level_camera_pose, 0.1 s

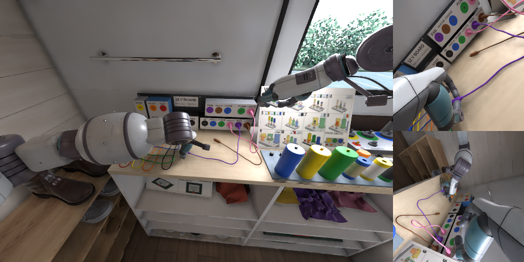R 279 201 445, 6 77 64, -100 1 8, 13, tips 24 35 134, 26 82 135, 8 54 93. L -53 441 440, -19 98 5, -22 1 -97, 0, tips 24 -45 132, 27 -73 135, 9 -56 78. Base. Head 0 35. Camera 454, 0 58 81, 100 0 0
R570550361506577564400501508013t500500500i500500500m500500500 L487610360481598505478501403000t500500500i500500500m500500500 B500500500 E500500

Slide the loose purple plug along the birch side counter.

Rt500499499i499500500 L487613360480598505478501403000t501494498i501509495
